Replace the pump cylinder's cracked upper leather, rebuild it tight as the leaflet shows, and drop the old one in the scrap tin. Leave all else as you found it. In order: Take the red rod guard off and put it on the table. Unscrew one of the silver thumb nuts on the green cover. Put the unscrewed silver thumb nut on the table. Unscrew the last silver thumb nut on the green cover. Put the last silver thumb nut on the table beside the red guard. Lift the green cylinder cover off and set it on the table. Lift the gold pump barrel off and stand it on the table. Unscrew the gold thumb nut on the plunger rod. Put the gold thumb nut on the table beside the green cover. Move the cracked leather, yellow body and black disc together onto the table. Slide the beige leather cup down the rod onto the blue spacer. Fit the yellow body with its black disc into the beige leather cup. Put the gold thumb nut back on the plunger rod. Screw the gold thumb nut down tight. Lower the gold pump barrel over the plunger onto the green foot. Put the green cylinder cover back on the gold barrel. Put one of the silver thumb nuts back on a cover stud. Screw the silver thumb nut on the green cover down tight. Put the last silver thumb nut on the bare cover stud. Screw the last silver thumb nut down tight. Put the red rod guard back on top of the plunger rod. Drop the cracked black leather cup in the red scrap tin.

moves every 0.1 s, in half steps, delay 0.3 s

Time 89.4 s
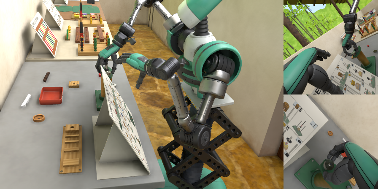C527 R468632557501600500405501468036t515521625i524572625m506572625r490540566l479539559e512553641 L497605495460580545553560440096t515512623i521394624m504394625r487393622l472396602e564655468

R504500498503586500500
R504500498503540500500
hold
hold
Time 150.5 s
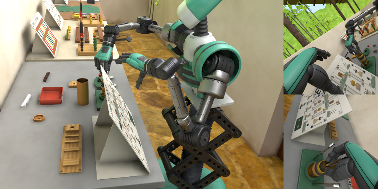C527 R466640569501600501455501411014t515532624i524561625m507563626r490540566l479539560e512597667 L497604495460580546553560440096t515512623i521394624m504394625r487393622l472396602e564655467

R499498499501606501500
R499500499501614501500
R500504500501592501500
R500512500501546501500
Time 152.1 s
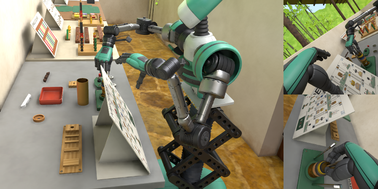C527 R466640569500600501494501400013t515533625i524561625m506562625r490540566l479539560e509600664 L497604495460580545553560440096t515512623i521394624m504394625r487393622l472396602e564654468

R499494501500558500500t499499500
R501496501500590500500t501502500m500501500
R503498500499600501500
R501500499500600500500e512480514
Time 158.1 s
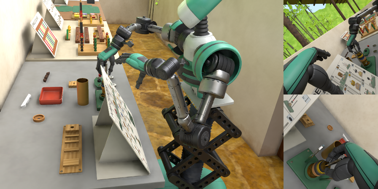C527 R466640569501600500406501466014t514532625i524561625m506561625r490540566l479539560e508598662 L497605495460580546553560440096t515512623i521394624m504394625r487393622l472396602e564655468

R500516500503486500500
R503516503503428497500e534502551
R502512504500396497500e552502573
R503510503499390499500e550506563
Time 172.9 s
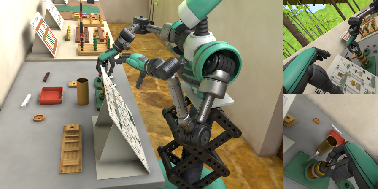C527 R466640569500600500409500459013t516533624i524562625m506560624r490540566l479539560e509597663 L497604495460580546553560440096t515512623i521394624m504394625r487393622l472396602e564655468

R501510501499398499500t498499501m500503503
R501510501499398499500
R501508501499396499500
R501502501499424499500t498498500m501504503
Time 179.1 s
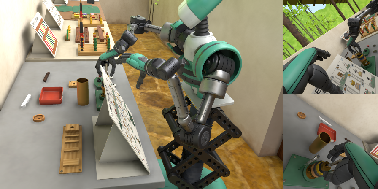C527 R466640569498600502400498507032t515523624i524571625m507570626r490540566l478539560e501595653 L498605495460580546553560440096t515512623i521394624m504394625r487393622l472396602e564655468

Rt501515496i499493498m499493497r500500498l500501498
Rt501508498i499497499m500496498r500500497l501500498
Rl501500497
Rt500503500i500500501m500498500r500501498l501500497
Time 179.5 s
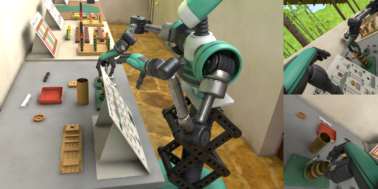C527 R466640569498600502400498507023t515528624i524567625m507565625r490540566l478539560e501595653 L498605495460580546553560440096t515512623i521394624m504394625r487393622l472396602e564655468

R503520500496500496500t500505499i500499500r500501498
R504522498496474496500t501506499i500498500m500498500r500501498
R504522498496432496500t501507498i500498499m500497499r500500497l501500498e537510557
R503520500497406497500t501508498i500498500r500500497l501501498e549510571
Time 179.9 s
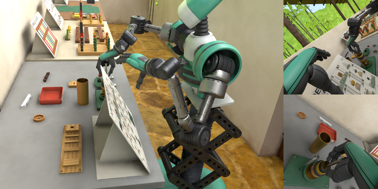C527 R466640569499600502400499507015t515533623i523564624m506562624r490541563l478540558e502595653 L497605495460580546553560440096t515512623i521394624m504394625r487393622l472396602e564655468

R500518503496398499500t501503499i500499500m500497499l501501498e549512559
R500518503496400499500t501501500i500501500m500498499r500501497l500500498e541514547
R501518501499402499500t501499501m500498500l500500498e523512525
R501516501499404499500t500498501i500502501m500499500l500501498
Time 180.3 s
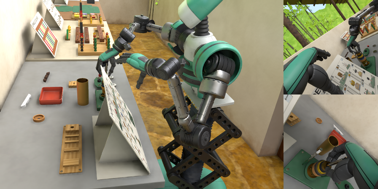C527 R466640569500600501410500456014t515534622i523563624m506563624r490541559l479540555e510596664 L498604495460580546553561440096t515512623i521394624m504394625r487393622l472396602e564655468

R500516500499406499500t501502500i500499500m500497499
R500514500497418500500t501503500l500501499
R500512500496452499500t501502500r499501499
R501510501499482499500t501501500i501500500m500498499
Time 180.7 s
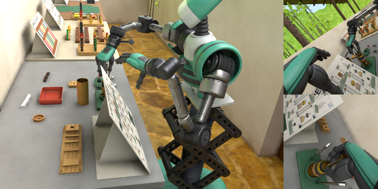C527 R466640569500600501461501408015t515534622i523564625m506564625r490542557l479541552e511598666 L498604495460580546553561440096t515512623i521394624m504394625r487393622l472396602e564654468

R501506501t501500500i500501500m500499500
R500500500t500499500
R500496500t500498500i500501500r500500501l501500501
R501492501r500499502
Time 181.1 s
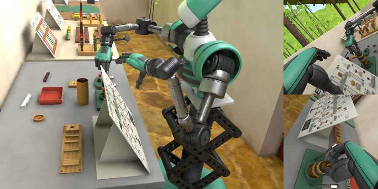C527 R466640569499600500490500400015t515534623i524564624m506563624r490543556l478542552e510599665 L497605495460580546553560440096t515512623i521394624m504394625r487393622l472396602e564654468

Rt500495502i500501501m500503501r500498504l501499503
Rr500498509l501498507
Ri500500501
hold
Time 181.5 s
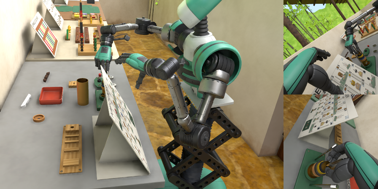C527 R466639569500600500490500400017t515532623i523565624m506563625r490542558l479541553e510599665 L497605495460580546553560440096t515512623i521394624m504394625r487393622l472396602e564654468

Rt500496500i500504500m500504500
Rt500496500
R500500500
hold
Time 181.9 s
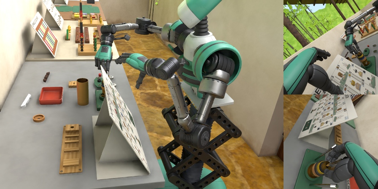C527 R466639569500600500490500400023t515528625i523565626m506566625r490540566l479539559e510599665 L497605495460580546553560440096t515512623i521394624m504394625r487393622l472396602e564654468

hold
R500496500
R499492501500512500500
R499494501500550500500
R500500500501582499500e518478519
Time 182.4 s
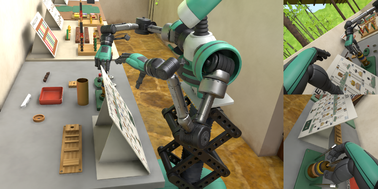C527 R466639569500600500490500400030t515524625i523569625m506570625r490541566l479540559e510599665 L497605495460580546553560440096t515512623i521394624m504394625r487393622l472396602e564654468

R503500500500596500500
R500500500500598500500
R500500500500600500500
R499500499501602501500
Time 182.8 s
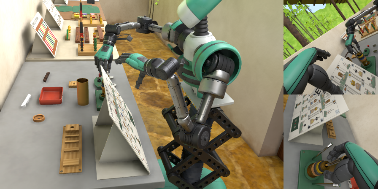C527 R466639570501600501450501413030t515524625i523569625m506570625r490541566l479540559e513595668 L497605495460580546553560440096t515512623i521394624m504394625r487393622l472396602e564654468

R499498499501602501500e453484436
R500498497501596501500
R501500499503560500500
R501500501503522500500
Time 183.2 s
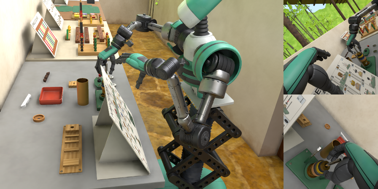C527 R466639569501600499404500470030t515524625i523569625m506570625r490541566l479540559e506593660 L497605495460580545553560440096t515512623i521394624m504394625r487393622l472396602e564654468

hold
hold
Rt500505500i500497500m500497500
Rt500507500i500495500m500495500
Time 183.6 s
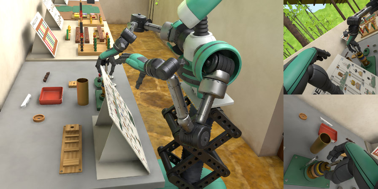C527 R466638569500600500400500507030t515524625i523569625m506570625r490541566l479540559e502592654 L497605495460580546553560440096t515512623i521394624m504394625r487393622l472396602e564654468

Rm500495500
Rt500504500i500495500m500495500
Rt501505498i500497499m500497499
Rt502518494i499491497m500491496r500500498l500500498
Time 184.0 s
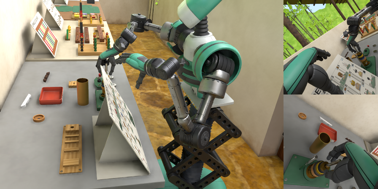C527 R466638569500600500400500506022t515529625i523566625m506566625r490541566l479540559e502592654 L497605495460580546553560440096t515512623i521394624m504394625r487393622l472396602e564654468

Rt500504499i500498500m500498499r500499500l500499500
R500510500t501512496i499494499m500494498r500500498l500500499
R500520500500492500500t502513495i499492498m499494498r500500497l500500497
R500516500500452500500t501509496i499495498m500496498l501500497
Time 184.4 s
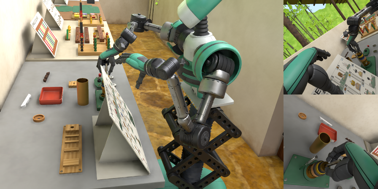C527 R466638569500600500400500506004t516540622i523559624m506558623r490540565l479539558e502592654 L497605495460580546553560440096t515512623i521394624m504394625r487393622l472396602e564654468

R501514501500408497500t500503500i500497499m500501501r500500497l501501497e546510568
R500512503500390497500t499493502i501502500m501506503r500500497l501501498e552506568
R500512503499392499500t498493502i501503501m500506503l500501498
R499512501499398499500r500501500l500500501
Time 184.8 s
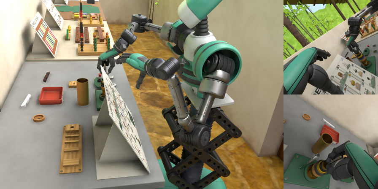C527 R466640569500600500402500482000t516541621i523559624m506554621r490540562l479539556e507593661 L498605495460580546553561440096t515512623i521394624m504394625r487393622l472396602e564655468

R499510501500402500500t499495502r500501502
R499510501499402499500t499499501i500501501m500501501
R499510501499402499500t499502500i500500501m500499500r500500499l500500499
R499510501499402499500t499500500i500501501m501500500r500501498
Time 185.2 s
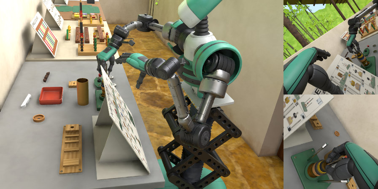C527 R466640569500600501443501418005t516538622i523558624m506558624r490541561l479540555e513596668 L498605495460580546553560440096t515512623i521394624m504394625r487393622l472396602e564654468

R500502500499432499500
R500494500499474499500t498498501m500501501e490496488
R500492500500528500500r500500501l500500501
R500494500500576500500t498495501i501503501m500503501r500497504l501498503
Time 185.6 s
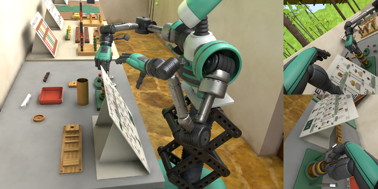C527 R466640569500600500508500400005t517538623i523558624m506558624r490541560l479540554e508599662 L497605495460580545553560440096t515512623i521394624m504394625r487393622l472396602e564654468

R503498500500596500500l501498503
R503498500500598500500r500499503l501499503
R501498499500596500500t500499500r500500502
R499500499501596501500
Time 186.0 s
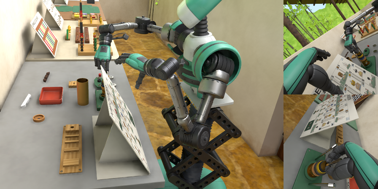C527 R466639570500600500477500403011t515534624i523560625m506560625r490540563l479539556e512596667 L497605495460580546553560440096t515512623i521394624m504394625r487393622l472396602e564654468

R499500499501598501500r500501501l500501501
R500500500501606501500r500501501
R500500500503612500500
R499504499501586501500
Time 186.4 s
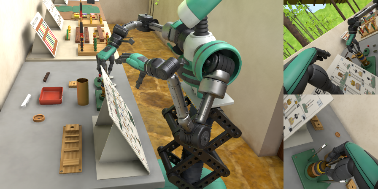C527 R466639569501600500419501441014t515533624i524562626m507562625r490539565l479538558e511594665 L497605495460580546553560440096t515512623i521394624m504394625r487393622l472396602e564654468

R499512499501540501500
R501514501503480500500
R504512501501422499500
R504512501501394499500
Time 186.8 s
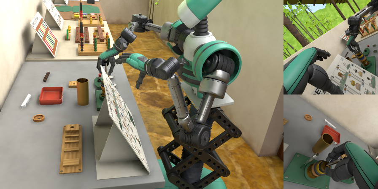C527 R466639569500600499400500505014t515533624i524562626m507561625r490540566l479539559e503593654 L497605495460580546553560440096t515512623i521394624m504394625r487393622l472396602e564654468

R503510503501390499500m500501502e546510557
R501510501500394497500m500502502e534506540
R500510500499400499500
R503510500499402499500t499499501i500498499m500504503
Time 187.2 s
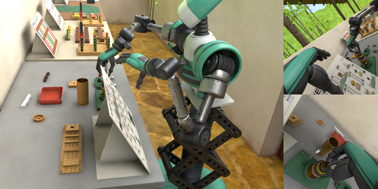C527 R466640569500600501412500452013t516533624i524562626m506560624r490540566l479539559e511595665 L497604495460580546553560440096t515512623i521394624m504394625r487393622l472396602e564655468

R501508501499400499500t499498501
R501508501499396499500
R503504500497416497500m501505503
R503494500497458497500t499499500
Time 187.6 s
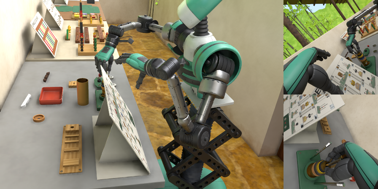C527 R466640569499600501468501405012t515533624i524562625m506559624r490540566l479539559e511598666 L497605495460580546553560440096t515512623i521394624m504394625r487393622l472396602e564655468

R501492501501510499500t499499500m501506503e506488508
R501494501501562499500t500500499
R501496501500592500500i500501500m500501500
R503498500500598500500t501501500m500498499
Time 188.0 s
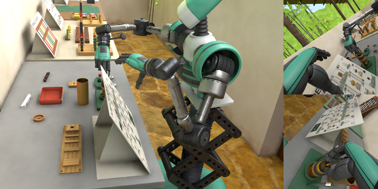C527 R466639569500600500512500401015t515532625i524561625m507563627r490540566l479539559e508599662 L497605495460580546553560440096t515512623i521394624m504394625r487393622l472396602e564655468

R501500499500596500500m500497498
R500500497500598500500
R499500499501602501500m500498499e478498477
R499498499501606501500
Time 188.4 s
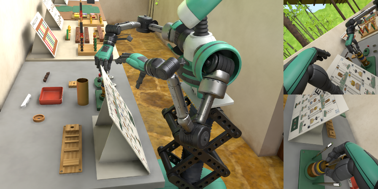C527 R466639570501600501449501414016t515532624i524561625m507564627r490540566l479539559e513595668 L497604495460580546553560440096t515512623i521394624m504394625r487393622l472396602e564655468

R500498500501612501500
R500504500501596501500
R500512497501552501500
R500516500503492500500
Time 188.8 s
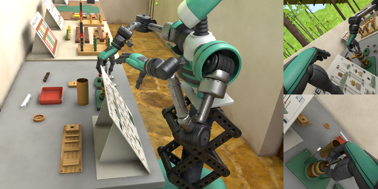C527 R466639570501600499404501473014t515532625i524562625m507561625r490540566l479539559e506595659 L497604495460580545553560440096t515512623i521394624m504394625r487393622l472396602e564654468

R501512501503432497500e531504549
R503510503501398499500l500500501e549506568
R503510503500390500500m500502502e549510559
R501510501499392499500t498499500m500503502
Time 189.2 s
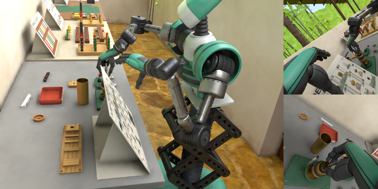C527 R466640569499600500400499494013t516533624i524562625m507560624r490540566l479539559e505595659 L497605495460580546553560440096t515512623i521394624m504394625r487393622l472396602e564655468

R501510501499398499500t497498500
R501508501499402499500t497498500
R500508500499402499500
R500508500499398499500t498498500m500504503
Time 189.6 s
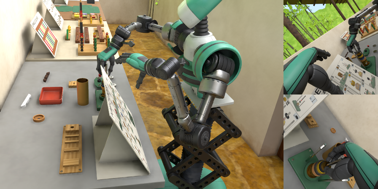C527 R466640569500600500434500425012t517534624i524562625m506559624r490540566l479539560e513597668 L497605495460580546553560440096t515512623i521394624m504394625r487393622l472396602e564654468

R501504501499410499500m500505503
R503496500499448499500i500499500e479502475
R503490500500498497500t501501500m500505503
R501492501501552499500
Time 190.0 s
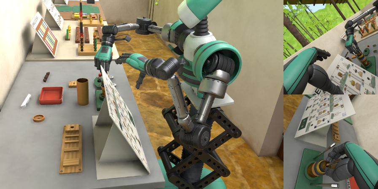C527 R466640569499600500500500400014t514532624i524562625m506560624r490540566l479539560e508600662 L497605495460580546553560440096t515512623i521394624m504394625r487393622l472396602e564655468

R501496501500588500500m500501500
R503498500500598500500m500498498
R501498499500598500500m500497498
R499500499500598500500
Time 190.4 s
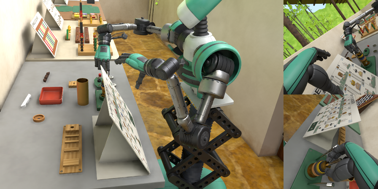C527 R466639570500600501487501401016t514532624i524561625m506565627r490540566l479539560e511598666 L497605495460580546553560440096t515512623i521394624m504394625r487393622l472396602e564655468

R499500499500600500500
R499500499500604500500
R499498499501612501500
R501498499501602501500
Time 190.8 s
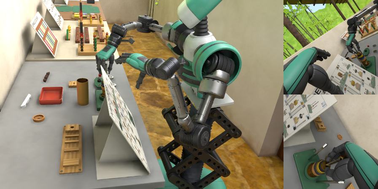C527 R466639570501600500424501435014t514532624i524561625m506562625r490540566l479539560e511596666 L497605495460580546553560440096t515512623i521394624m504394625r487393622l472396602e564655468

R501498499501560501500e469490451
R500500500503520500500
hold
hold
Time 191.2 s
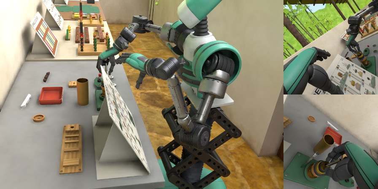C527 R466638569500600499400500503014t514532624i524561625m506562625r490540566l479539560e503594655 L497605495460580546553560440096t515512623i521394624m504394625r487393622l472396602e564655468

hold
Rt501498500i500502500m500501500
Rt501492500i500508500m500507500
Rt500489500i500511500m500511500
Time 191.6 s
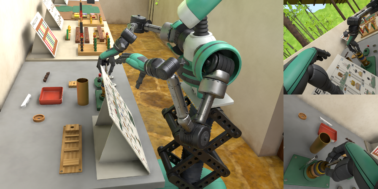C527 R466639569500600500400500506014t514532624i524561625m506562625r490540566l479539560e502594654 L497605495460580545553560440096t515512623i521394624m504394625r487393622l472396602e564655468

Rt500491500
hold
hold
hold
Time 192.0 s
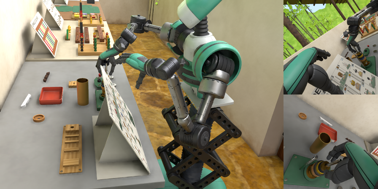C527 R466639569500600500400500506034t515523624i524571625m506571625r490540566l479539560e502594654 L497605495460580546553560440096t515512623i521394624m504394625r487393622l472396602e564655468

R500506500
R500514500
R500518500
R500522500
R500524500
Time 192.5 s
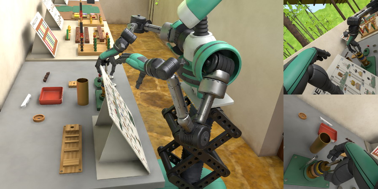C527 R466639569500600500400500506037t515521624i524572625m506573625r490540566l479539560e502594654 L497605495460580546553560440096t515512623i521394624m504394625r487393622l472396602e564655468

Rl501500500
hold
hold
Rt500501500m500499500
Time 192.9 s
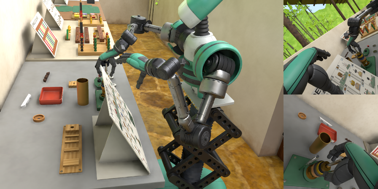C527 R466640569498600501400498506037t515521624i524572625m506573625r490540566l478539560e502595653 L498604495460580546553561440096t515512623i521394624m504394625r487393622l472396602e564655468

Rt500505500i500496500m500495500
hold
Rt500504500i500496500m500495500
Rt500504500i500496500m500496500
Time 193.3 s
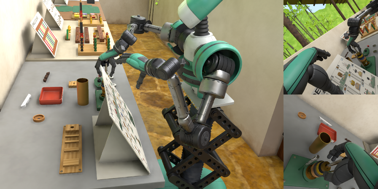C527 R465640569498600502400498506034t515522624i524572625m506571625r490540566l479539559e502594653 L498605495460580546553561440096t515512623i521394624m504394625r487393622l472396602e564655468

Rt500506499i499498500m500497499
Rt501513497i499495499m500494498r500500498l500500498
Rt500505499i500499500m500498499r500500497
Rt500503500i500498500m500498500
